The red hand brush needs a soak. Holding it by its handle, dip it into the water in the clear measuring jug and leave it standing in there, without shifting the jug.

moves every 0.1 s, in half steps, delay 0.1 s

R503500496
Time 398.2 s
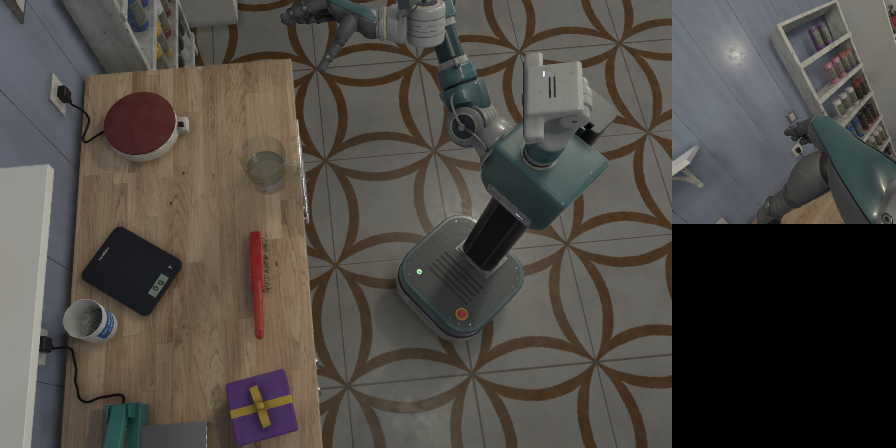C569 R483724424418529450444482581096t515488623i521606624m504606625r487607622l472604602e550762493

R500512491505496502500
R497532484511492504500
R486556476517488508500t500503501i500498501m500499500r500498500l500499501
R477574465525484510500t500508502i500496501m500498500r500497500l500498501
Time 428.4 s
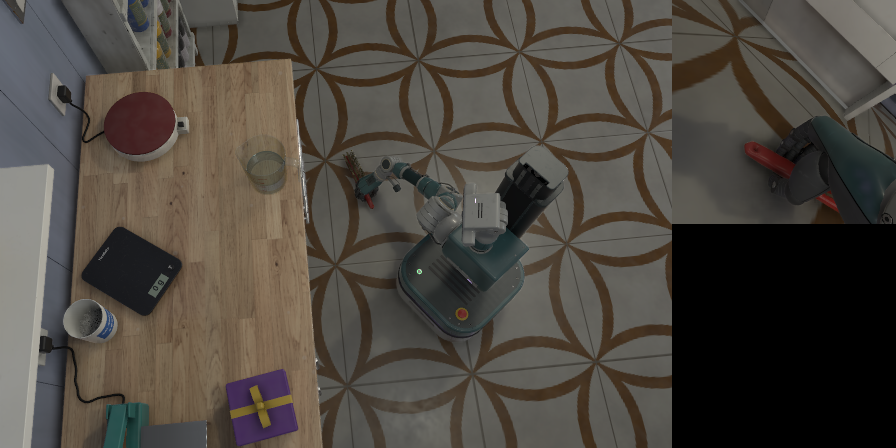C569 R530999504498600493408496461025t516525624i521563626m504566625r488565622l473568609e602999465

Rt499504500i500500499m500496500r500495500l500495500
Rt499499500m500495500r500495500l500494500
Rm500495500r500499500l500494500
Ri500501500m500498500l500494500
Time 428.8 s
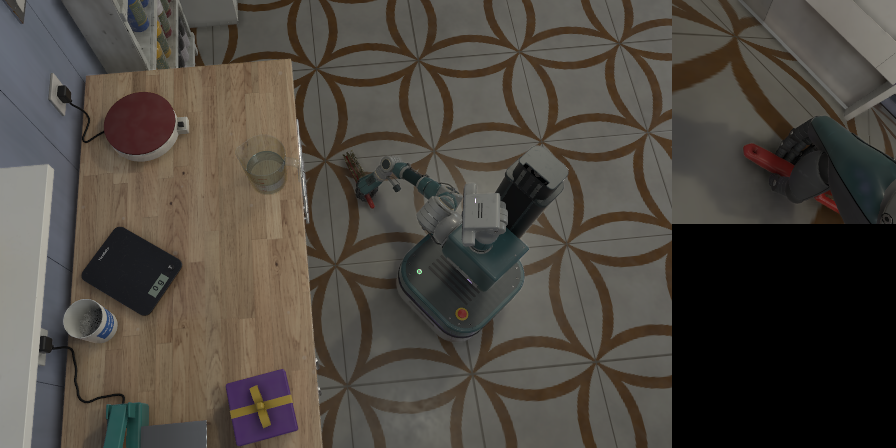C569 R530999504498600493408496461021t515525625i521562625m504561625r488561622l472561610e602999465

Rt501513497i500496499m500500499r500498499l500499500
Rt502525493i499490497m500498498r500496499
Rt503534488i499485495m500494497r500495498l501499499
Rm500492496r500494498l501496499
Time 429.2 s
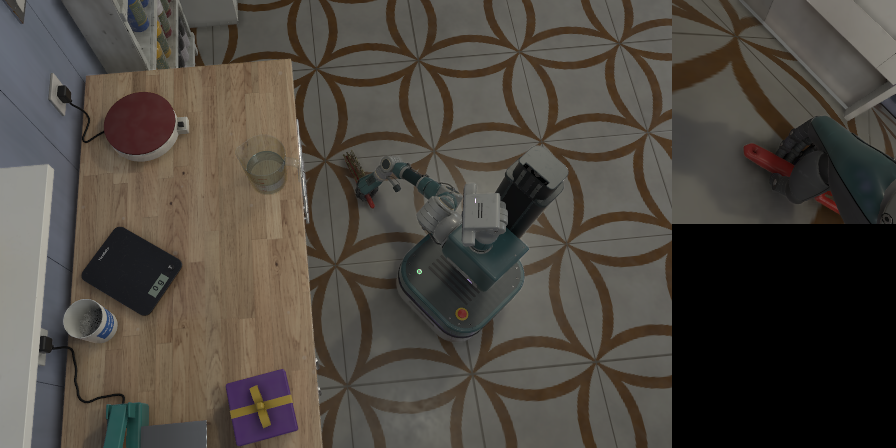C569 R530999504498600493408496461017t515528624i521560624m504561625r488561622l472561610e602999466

Ri499486495m500491496l501495499
hold
Rr501493498
hold
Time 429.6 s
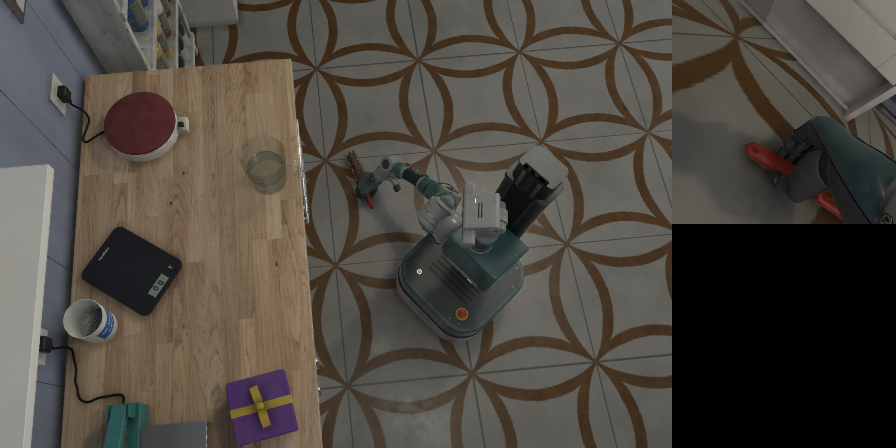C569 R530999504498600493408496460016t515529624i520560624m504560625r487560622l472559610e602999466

hold
R500492500497502499500
R499482498492502497500
R495466498487504495500
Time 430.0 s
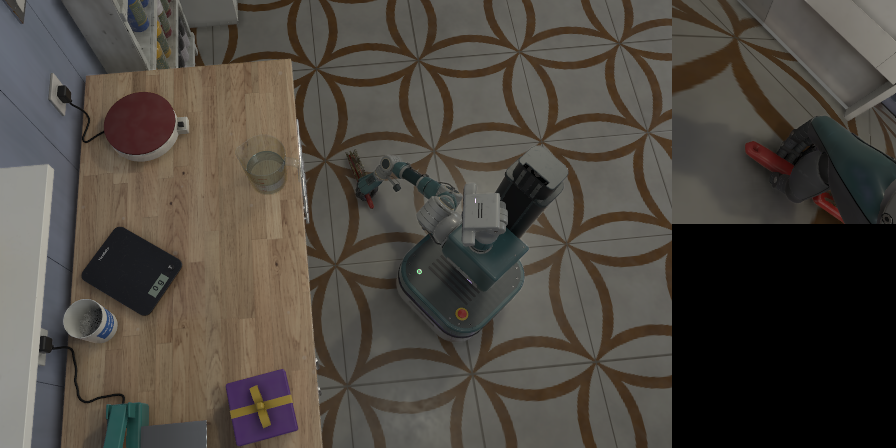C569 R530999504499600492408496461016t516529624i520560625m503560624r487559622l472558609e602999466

R491454495481506491500
R485444492473510490500t501530488i500485494m501492497l501499500
R481440489471512489500
R477440489469514490500
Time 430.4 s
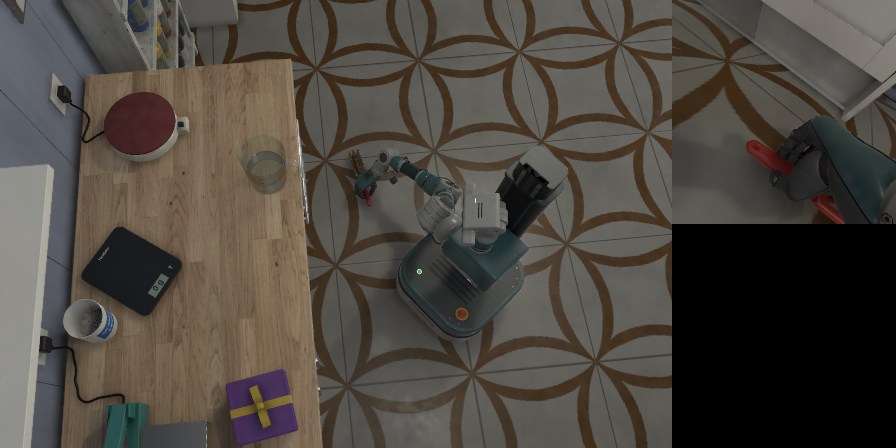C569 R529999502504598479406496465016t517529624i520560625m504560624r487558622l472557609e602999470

R473442490470516492500t499529488l500501500
R472446491470516492500
R471446494472518493500
R470450497472518493500
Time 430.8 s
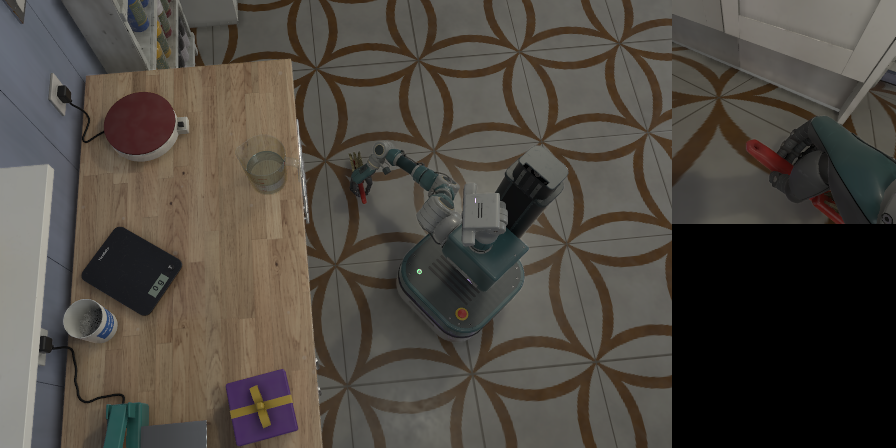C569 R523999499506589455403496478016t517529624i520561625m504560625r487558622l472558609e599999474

R470452497471520496500
R469456499472520498500
R470458501472520498500t498529489i501484494l501499500
R469458504473522499500
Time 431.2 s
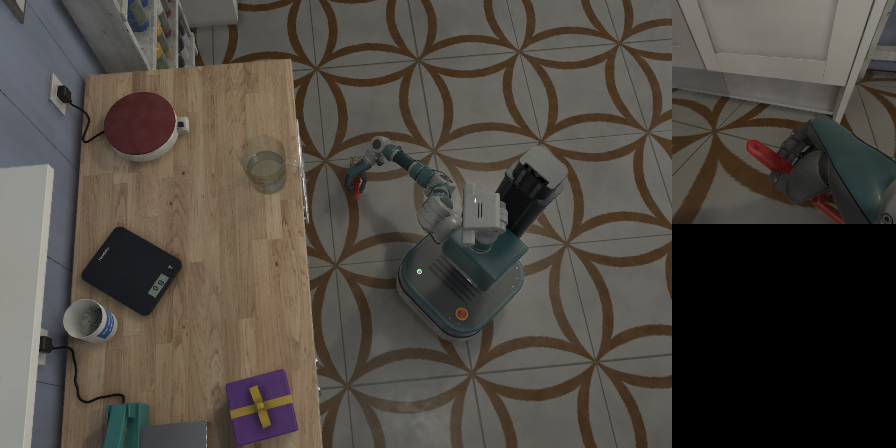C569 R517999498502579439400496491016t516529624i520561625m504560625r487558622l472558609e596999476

R471460505473522499500
R472464506474522501500
R473466508474524501500
R476466511475524503500t497530488i499485494r501494498
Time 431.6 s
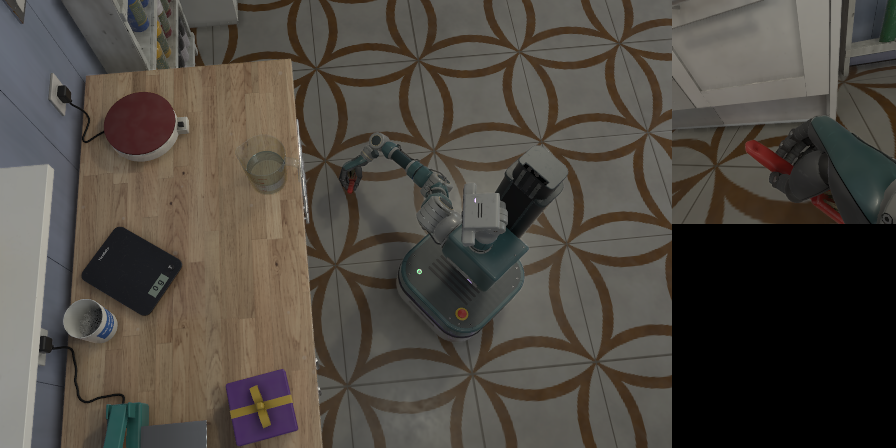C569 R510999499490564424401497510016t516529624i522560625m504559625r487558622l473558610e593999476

R478466510476524505500
R479468512478524506500
R482470513478526506500
R484470514478526506500
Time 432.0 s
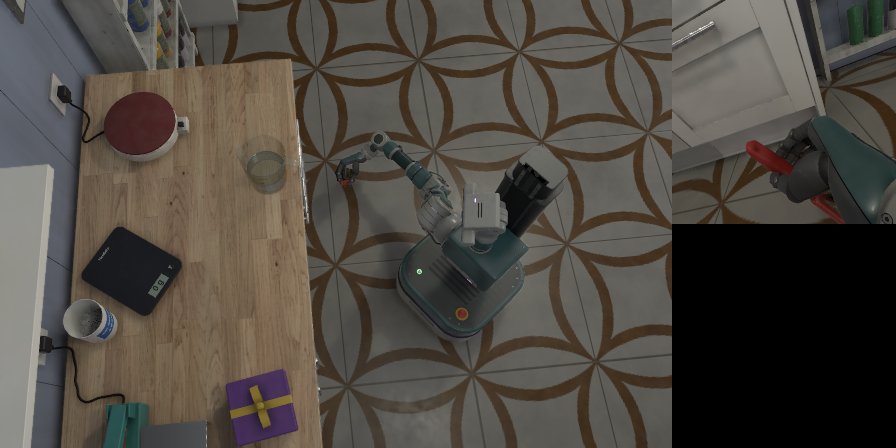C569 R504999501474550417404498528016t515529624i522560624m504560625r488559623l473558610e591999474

R487470515477526508500
R490470516480526509500i499486495r501492496
R492472515480526509500
R494472511481526511500
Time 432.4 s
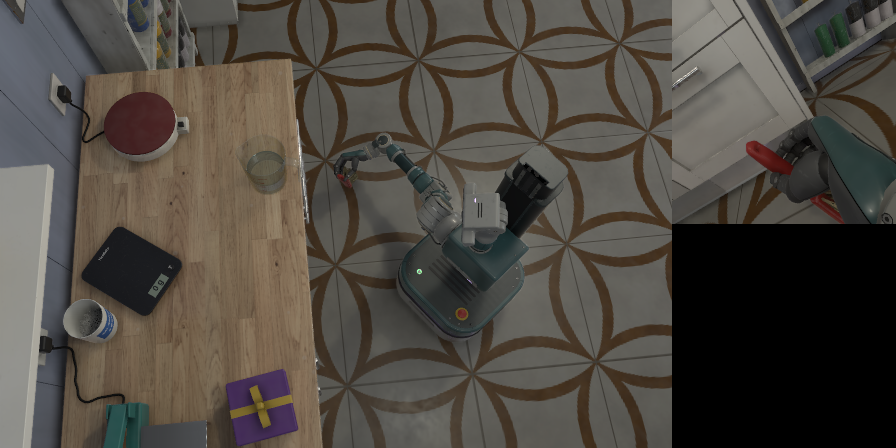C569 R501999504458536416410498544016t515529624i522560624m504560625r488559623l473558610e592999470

R496472511483526510500
R499476507486522509500r500493497
R499480507488518508500
R500488504492510506500
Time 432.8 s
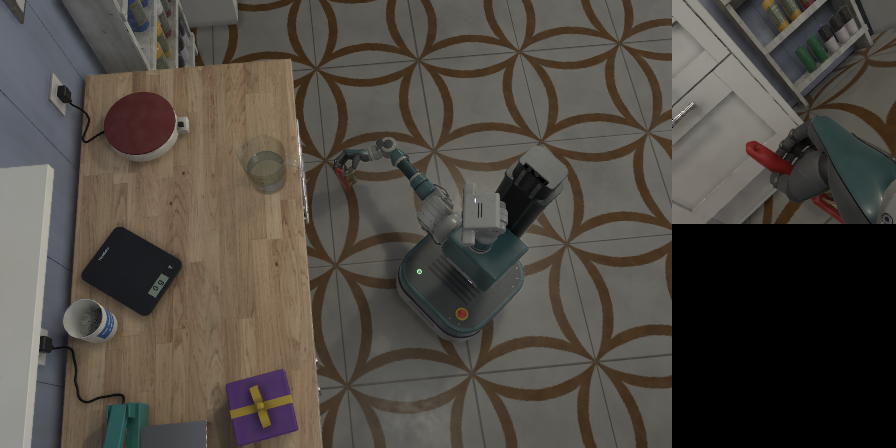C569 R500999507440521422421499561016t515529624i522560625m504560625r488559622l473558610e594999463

hold
hold
hold
hold
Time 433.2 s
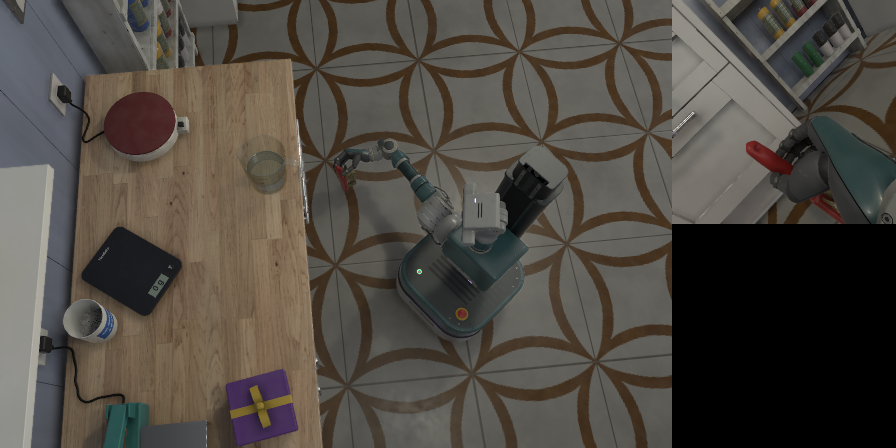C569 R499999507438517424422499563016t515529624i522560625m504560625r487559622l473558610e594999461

hold
R499494498
R499490498e499494498
R500484500e499486498
R500478500e497478499
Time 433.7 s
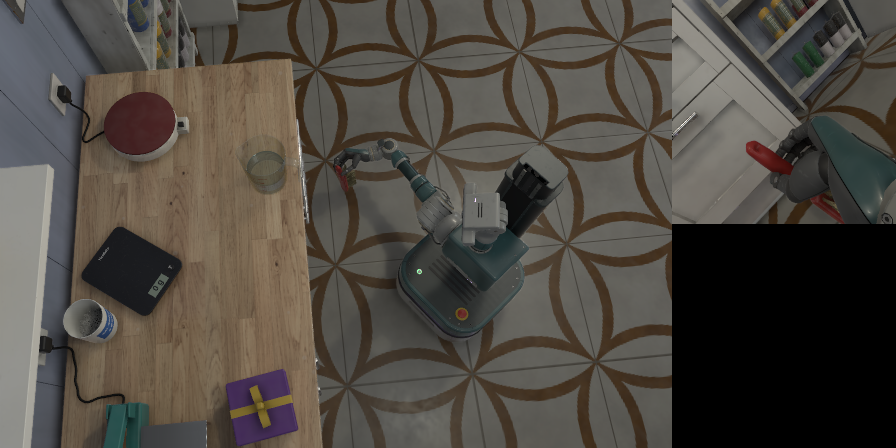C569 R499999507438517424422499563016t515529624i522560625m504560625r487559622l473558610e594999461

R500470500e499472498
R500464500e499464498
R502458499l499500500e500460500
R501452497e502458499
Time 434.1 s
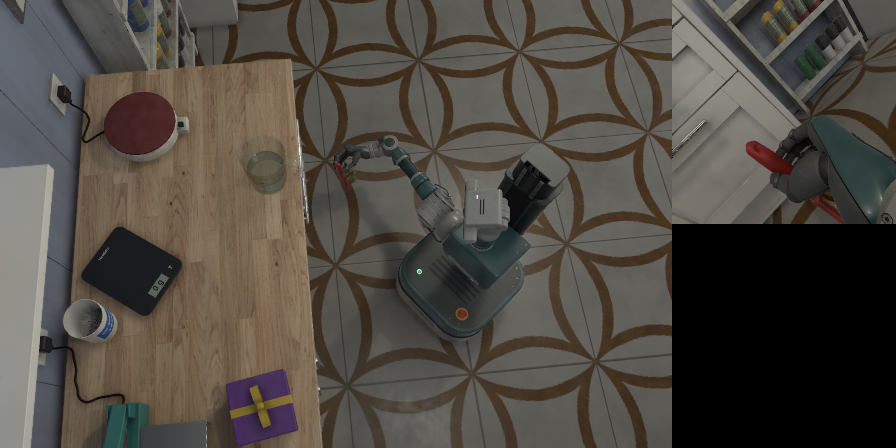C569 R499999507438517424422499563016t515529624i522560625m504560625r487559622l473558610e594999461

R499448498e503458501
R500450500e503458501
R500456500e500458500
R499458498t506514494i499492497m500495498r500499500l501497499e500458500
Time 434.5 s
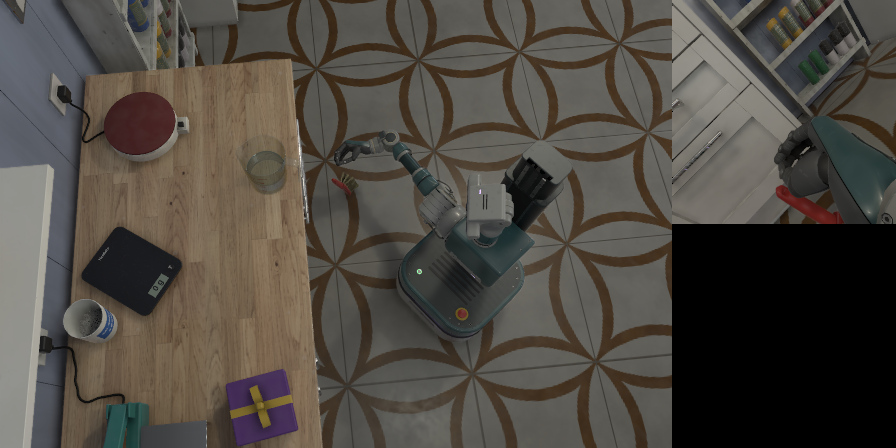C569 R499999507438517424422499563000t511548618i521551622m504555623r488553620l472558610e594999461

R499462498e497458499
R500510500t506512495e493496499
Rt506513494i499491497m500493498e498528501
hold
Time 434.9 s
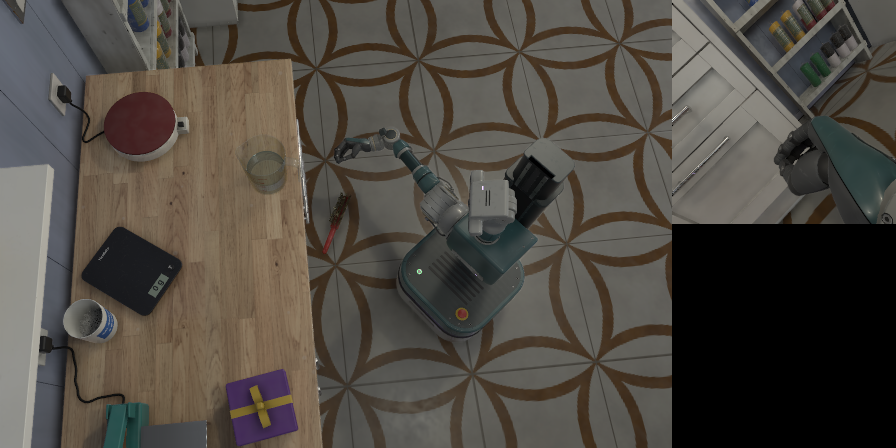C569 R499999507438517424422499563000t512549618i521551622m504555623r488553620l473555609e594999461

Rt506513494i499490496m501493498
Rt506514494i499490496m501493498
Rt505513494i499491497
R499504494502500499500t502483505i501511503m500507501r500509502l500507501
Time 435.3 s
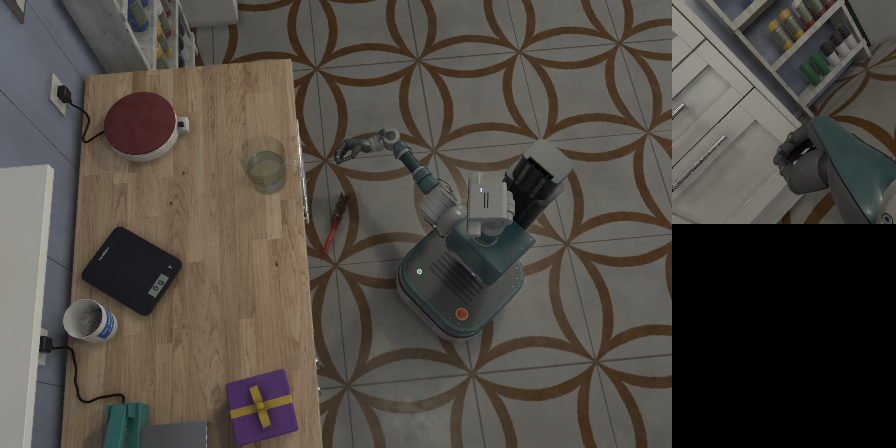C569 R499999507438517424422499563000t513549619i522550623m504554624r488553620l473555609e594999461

R497514484509498496500t501477505i501514502m500511501r500509501l500513501
R494526469515498491500t501472504i500517502m500517501r500513501l500513501
R491542458523496487500t500477502i499520501m500517501r500514500l500514500
R489554448528494485500t501484500i499518500m500513500r500517500l500516499
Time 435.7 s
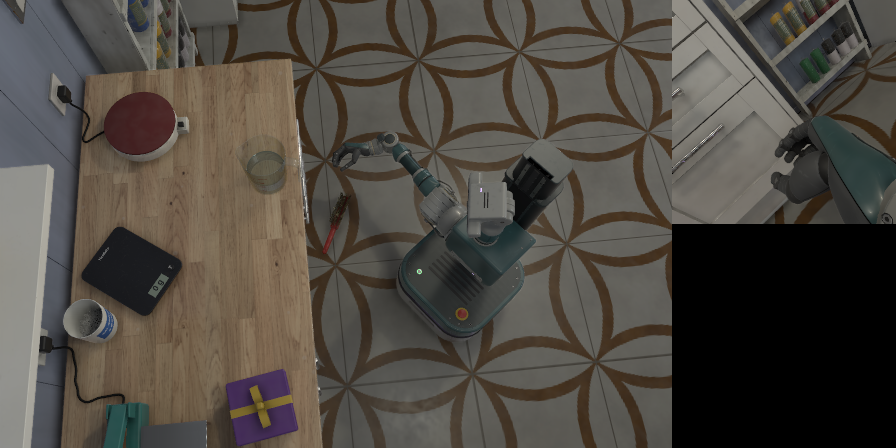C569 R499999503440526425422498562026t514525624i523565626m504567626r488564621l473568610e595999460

R485562441532494483500m500511500r500514500
R485566436532494483500t501496500i499505499l499508500
R484570432532494483500m500503500
R485574430533494480500
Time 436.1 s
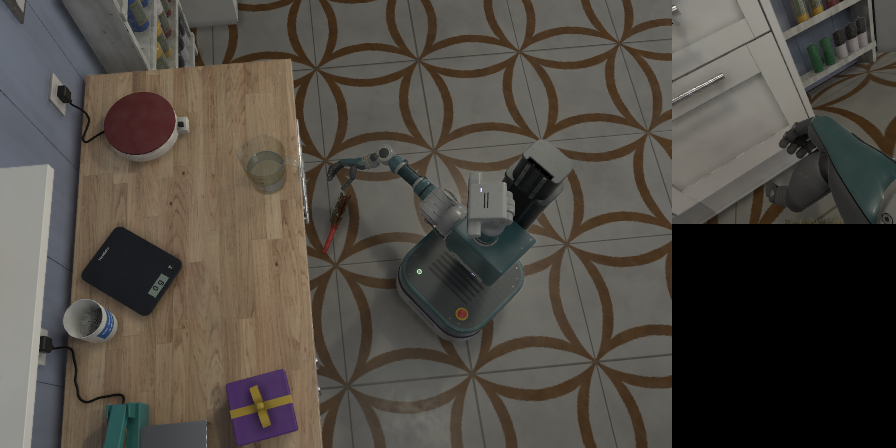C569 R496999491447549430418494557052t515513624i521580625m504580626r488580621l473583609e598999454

R486574427533494480500
R485572425534492482500e516502477
R485570425532492483500e526490503
R486568427532494483500e528484522
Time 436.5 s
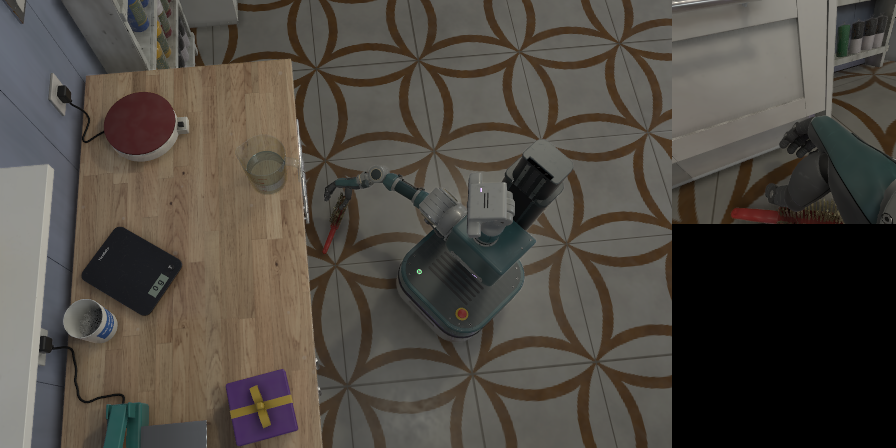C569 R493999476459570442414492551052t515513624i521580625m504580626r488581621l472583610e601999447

R487566431532494483500e518486525
R486560433532494483500e501498506
R487556440534494482500e487508486
R488552446534494482500e478516473
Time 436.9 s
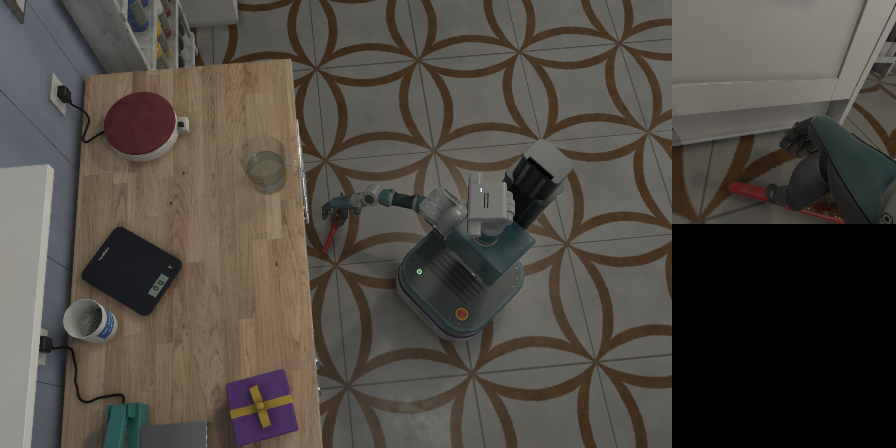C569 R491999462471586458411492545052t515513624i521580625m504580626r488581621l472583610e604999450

R489550457533494480500e473520466
R487546464531494481500e469520462
R487540473530494484500e468516469
R489532481528494485500e471512476
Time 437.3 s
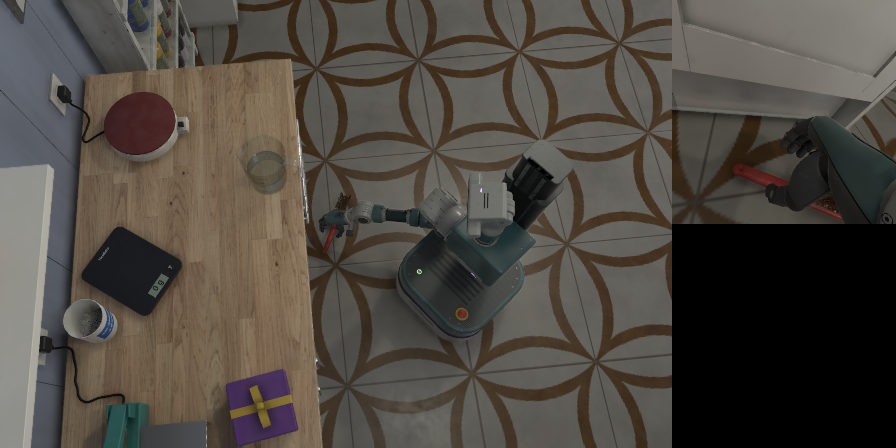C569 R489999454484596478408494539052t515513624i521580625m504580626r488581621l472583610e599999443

R491524491523496487500e475508485
R493516494515498491500e481506491
hold
R500502500504500498500
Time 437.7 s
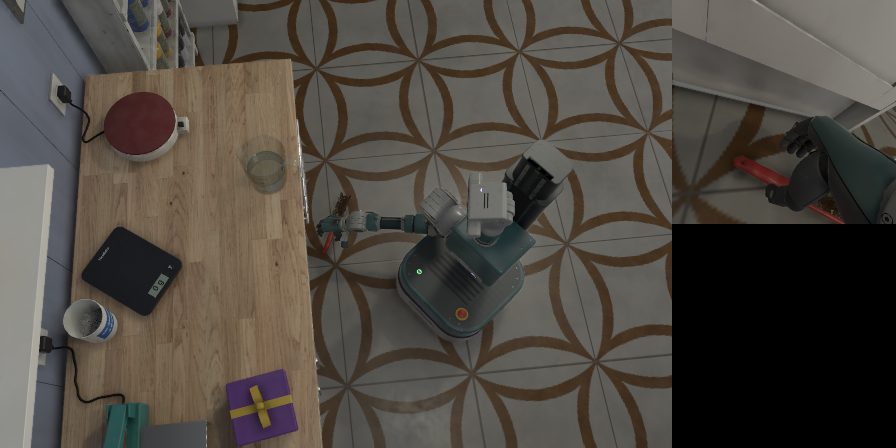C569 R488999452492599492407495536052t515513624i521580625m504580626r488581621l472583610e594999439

hold
hold
R499520503t500501500i500499500m500499499r500499500l500499500
R495540504t500503500i500498500m500498499r500498500
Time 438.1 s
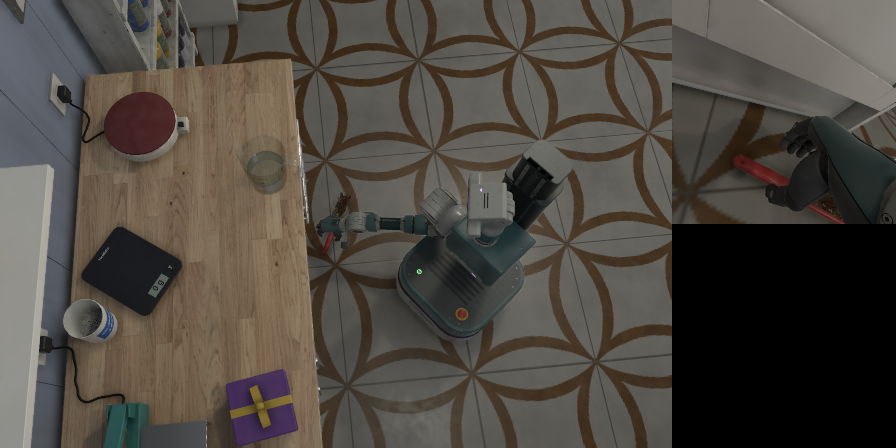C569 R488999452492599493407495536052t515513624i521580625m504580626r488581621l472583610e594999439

R495554504t500505500l500498500
R496552502t500502500m500498500r500498500l500499500
R499546503t500503500i500498500m500499500r500498500l500497500
R498534501t501509499i500495500m500498500r500498500
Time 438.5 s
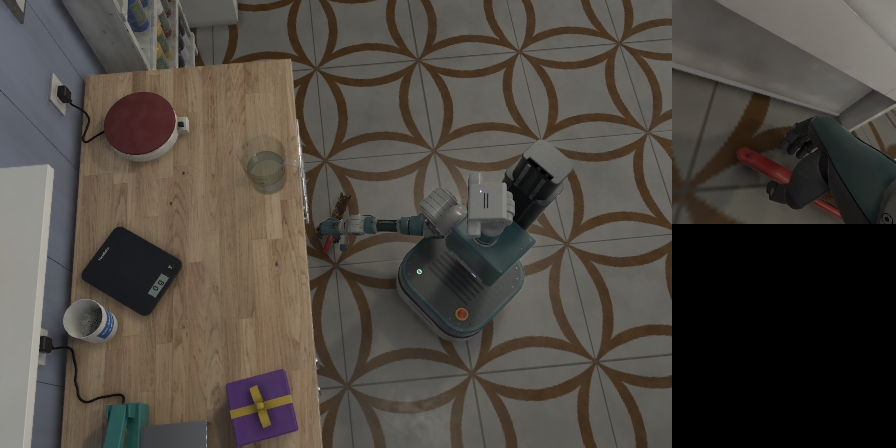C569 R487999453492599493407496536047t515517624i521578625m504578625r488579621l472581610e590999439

R500518500t500501500i500499500m500500501
R500506500t500506499i500497500m500498500
Rt499496500i500501500m500499500
Rm500499500
Rt500496501
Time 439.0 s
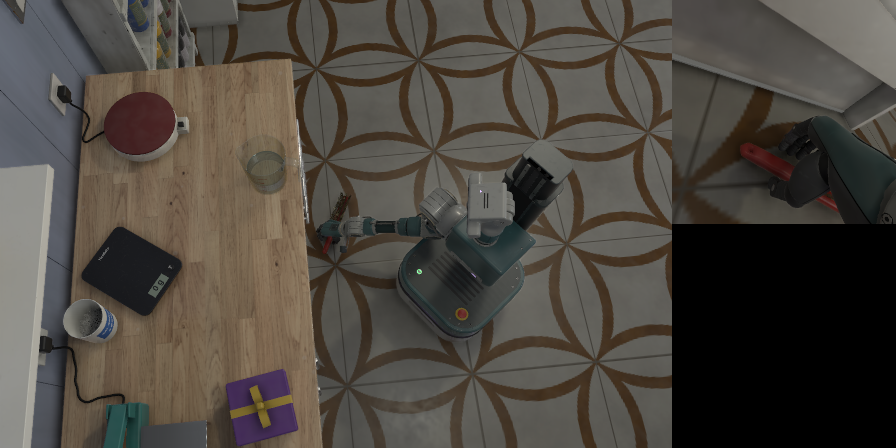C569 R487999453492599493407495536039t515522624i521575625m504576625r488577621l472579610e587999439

R500500500
R500502500
R500504500
R500504500
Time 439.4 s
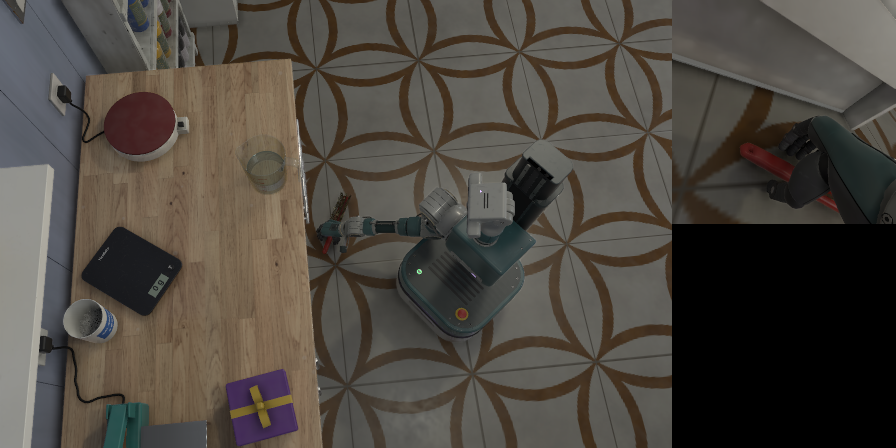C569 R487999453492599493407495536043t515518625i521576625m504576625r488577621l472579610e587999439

R500504500
R500504500
R500500500
hold
hold
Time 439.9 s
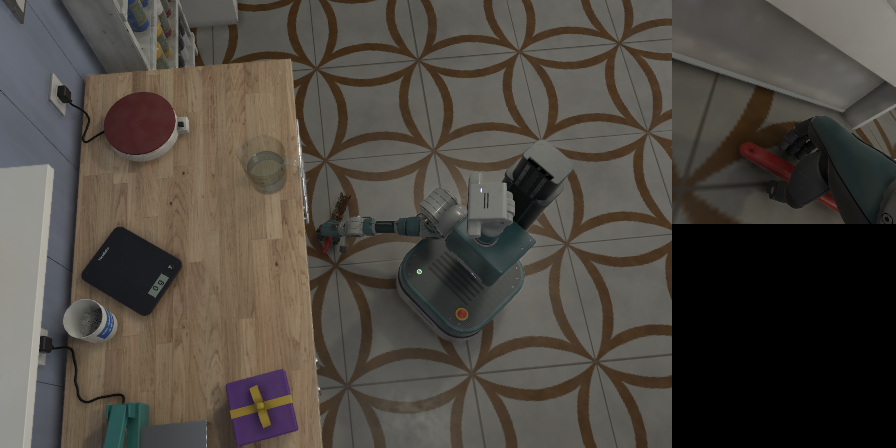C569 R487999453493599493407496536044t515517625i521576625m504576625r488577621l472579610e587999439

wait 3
Rt500501499m500499500l500501500
R502500499t500506500i500496500m500495500r500495500l500496500
Rt500505500
Ri500496500m500495500r500495500
Rt500505500i500496500m500495500r500495500l500496500
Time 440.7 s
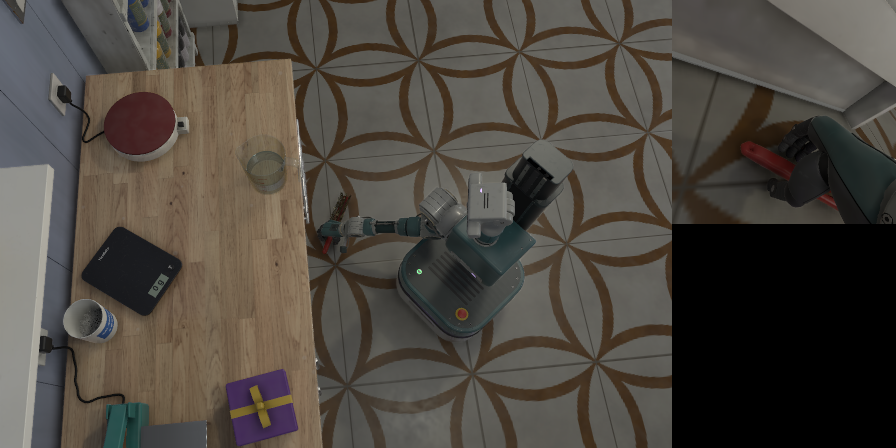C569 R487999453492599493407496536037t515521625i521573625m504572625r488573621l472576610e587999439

Rt500505500i500496500m500495500r500495500l500496500
Ri500496500m500495500r500495500l500496500
Rt500506500i500496500m500495500r500495500l500495500
Rt500506500i500496500m500495500r500495500l500495500
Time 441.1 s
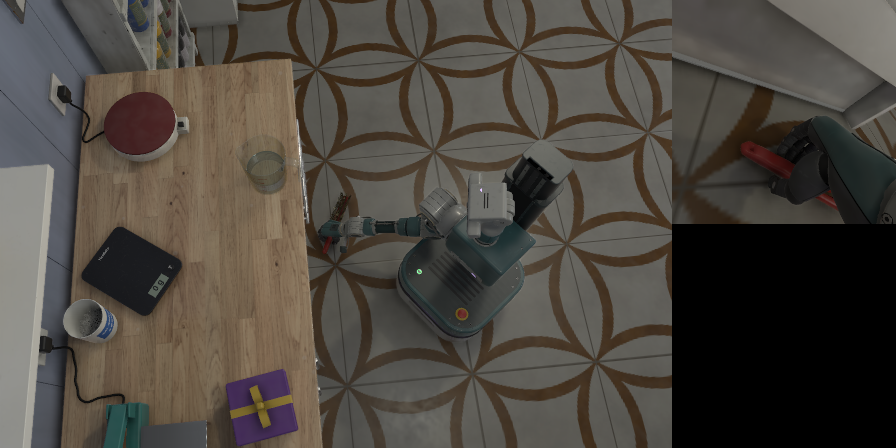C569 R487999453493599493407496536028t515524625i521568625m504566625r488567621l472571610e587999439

Rt500506500i500496500m500495500r500495500l500495500
Rt500506499i500496500m500495500r500495500l500494500
Rt500502499i500496500m500500499r500495500l500494500
Ri500496500m500500499r500501500l500494500
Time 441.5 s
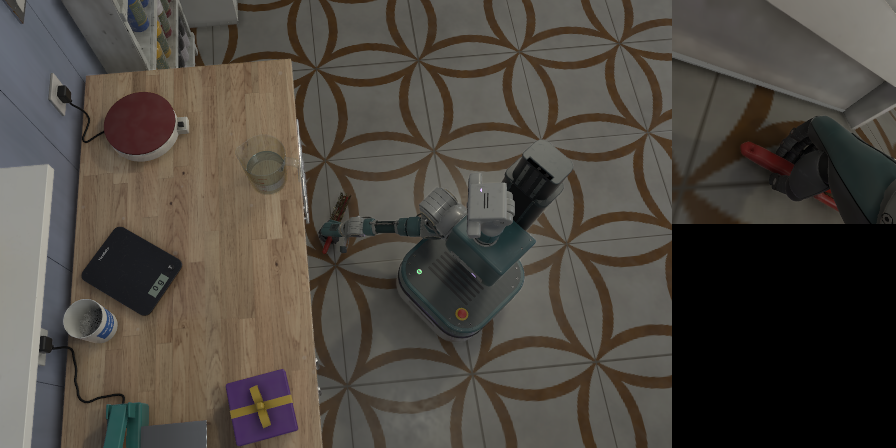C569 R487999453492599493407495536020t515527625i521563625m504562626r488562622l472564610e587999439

Ri500496500l500494500
Ri500495500l500499500
Rt500507499i500498500m500499500r500499500l501498499
Rt501515496i500496498m500498499
Rt502521494i500493497m500496499r500498499
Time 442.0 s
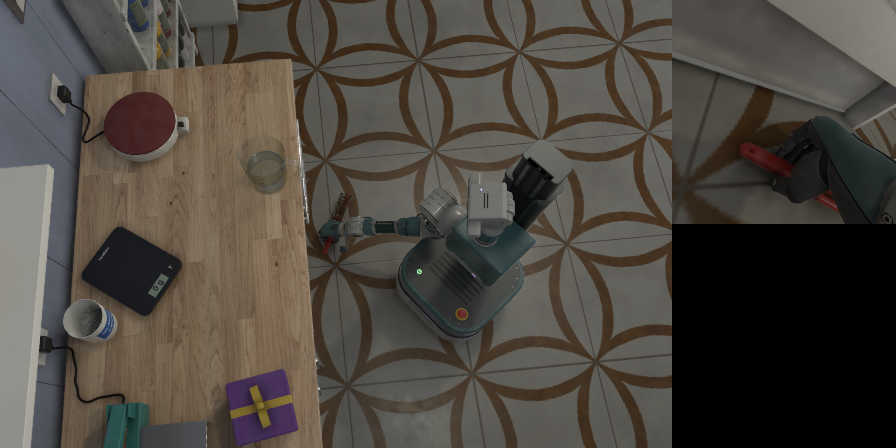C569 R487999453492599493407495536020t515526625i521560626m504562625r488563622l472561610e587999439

Rr500497499
R500498500t501518495i499491497m500495499
Rr500498500
hold
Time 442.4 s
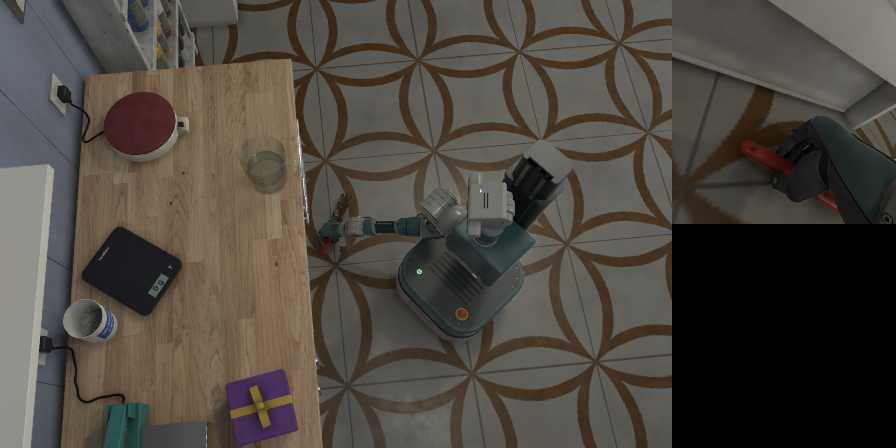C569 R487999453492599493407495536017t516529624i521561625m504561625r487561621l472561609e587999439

hold
R499488503495500503500
R500474504489500505500
R502460508482500508500
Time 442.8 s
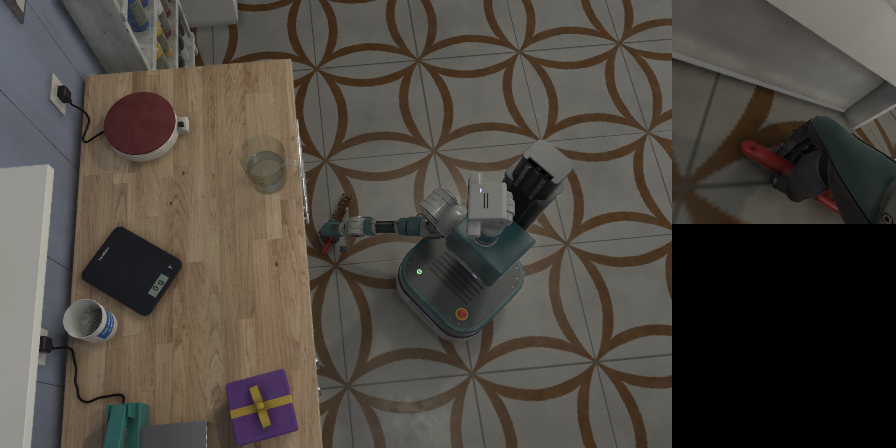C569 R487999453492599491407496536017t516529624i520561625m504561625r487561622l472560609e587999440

R504450509476500509500
R503440516470500512500
R506434517467500513500
R507434523467500513500
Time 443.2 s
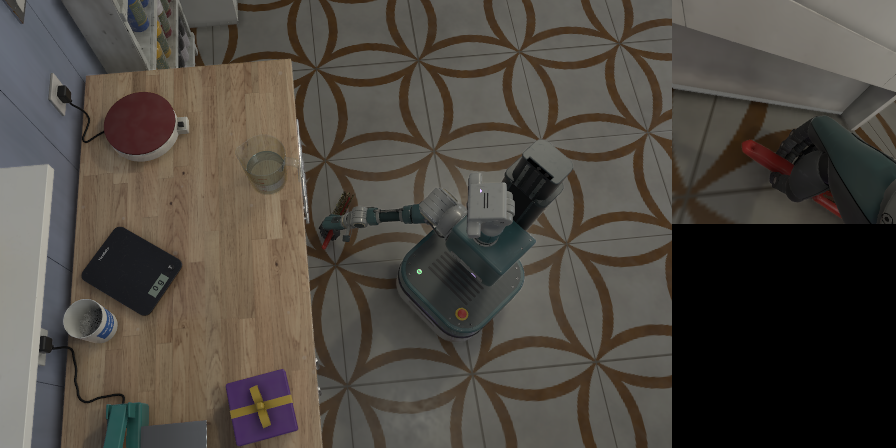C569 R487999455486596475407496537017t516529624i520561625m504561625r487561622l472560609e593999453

R507438525468500513500
R506452522474500510500
R502466514482500508500t500518495i500490497m501496498r500498499l499500500
R501476511486500507500e479444572
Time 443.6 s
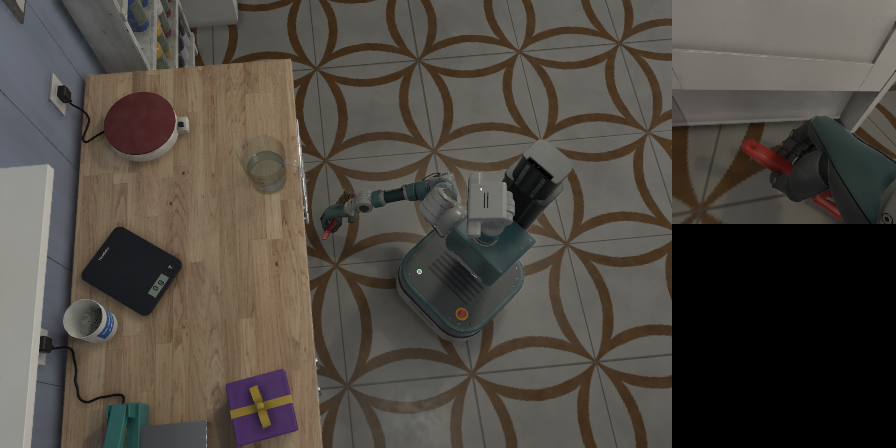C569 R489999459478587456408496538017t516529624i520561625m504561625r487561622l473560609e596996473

R505480511488500503500e476444567
R507480514488500503500t499517495l501499500e486462542
R508472521483502506500e522504490
R509458533476502509500
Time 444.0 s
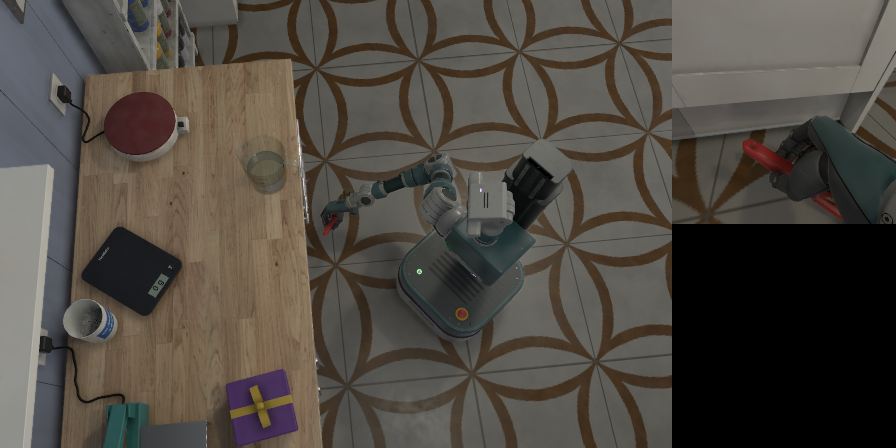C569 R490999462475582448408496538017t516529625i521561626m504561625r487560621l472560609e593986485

R512450541469502514500
R516450548467504515500
R517456550467506515500
R518458551467506515500
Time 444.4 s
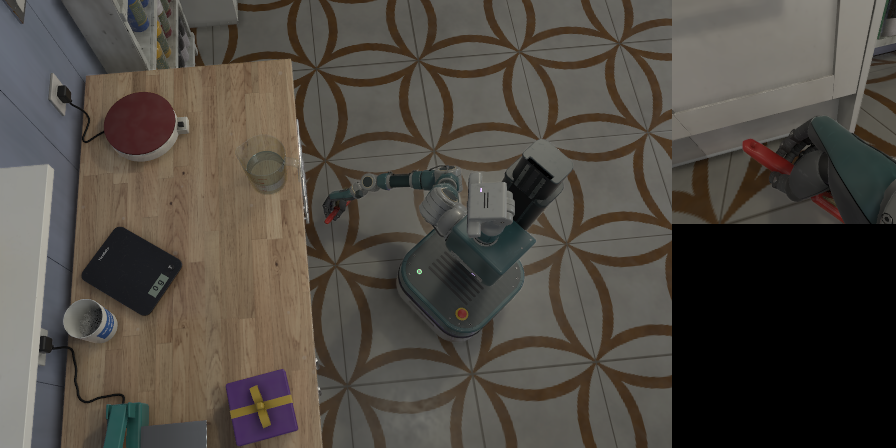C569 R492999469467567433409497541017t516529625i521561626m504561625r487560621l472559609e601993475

R518462553469508514500
R517464556469510514500
R519468555470510516500
R518470553470512516500
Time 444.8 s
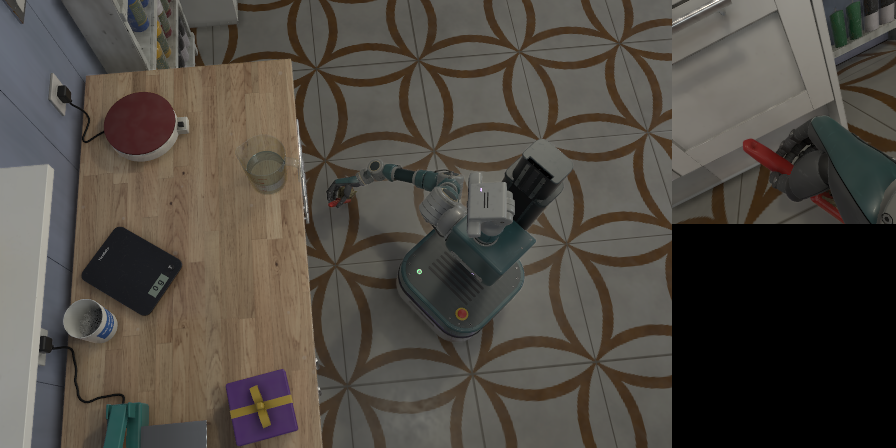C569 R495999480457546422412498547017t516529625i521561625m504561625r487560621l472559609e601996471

R521470554472514515500
R522470552475516516500
R525468548476518516500
R524466542480520514500e511502490
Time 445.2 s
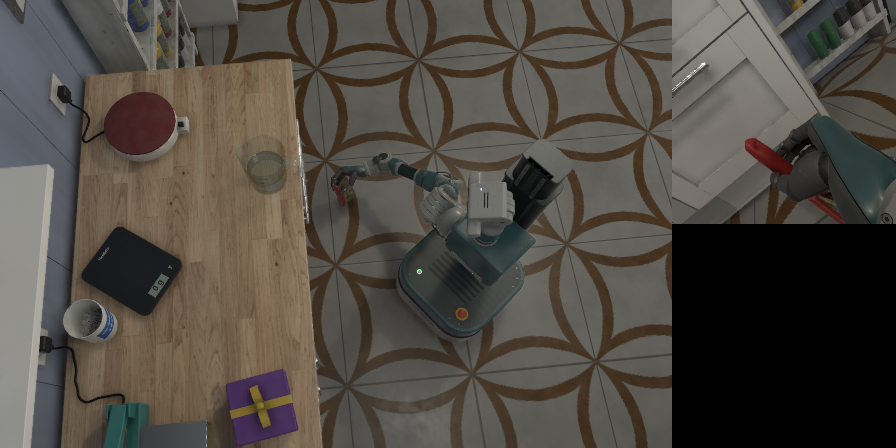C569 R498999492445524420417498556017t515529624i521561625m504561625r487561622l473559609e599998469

R520466533484518512500e517502490
R515470522489516510500e520502486
R508478512494512505500
hold
